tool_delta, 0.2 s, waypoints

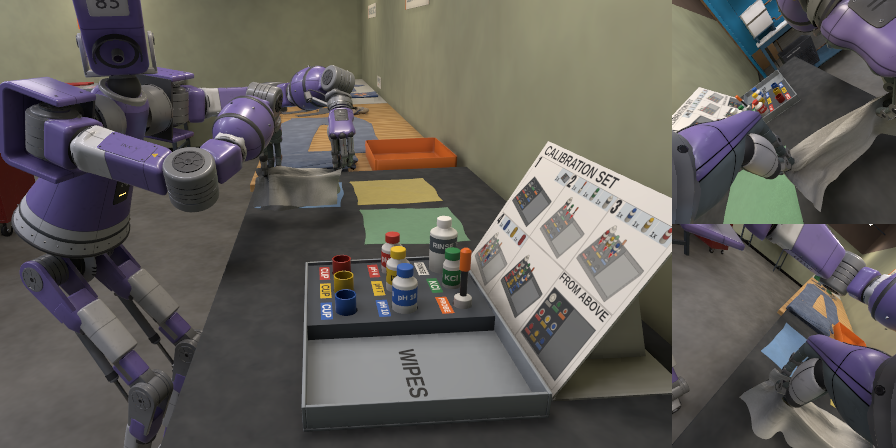R -187 334 1253, 0 100 0, -7 0 100, 0, tips 20 49 120, 20 61 124, 4 44 124, -13 49 121. L -4 318 1266, 1 100 0, -8 0 100, 0, tips 15 -46 123, 22 -50 126, 3 -45 124, -12 -47 122. Base. Camera 480, -1 36 93, 100 3 0

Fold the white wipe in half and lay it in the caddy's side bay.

R500501483500500502500t501527483i500480492m501489494 L501498484499501502500t506463476i495527485m502511494r500500500 B500500500
